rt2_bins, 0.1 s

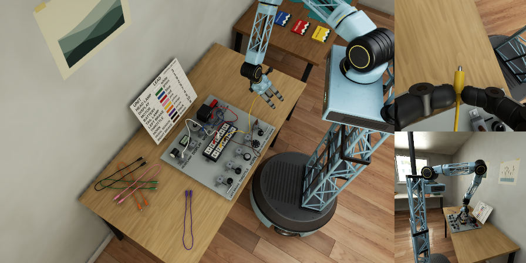R 388 -167 199, -37 -31 -88, -76 65 9, 5, tips 0 -17 158, 30 94 177, 0 11 161, -30 94 176. Base. Camera 468 1057 1657, 13 -51 -85, -97 -26 0

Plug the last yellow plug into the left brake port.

0 132 142 144 135 119 119 255 128 129 127 128 128 128 128 126 126 128 128 128 128 128 128
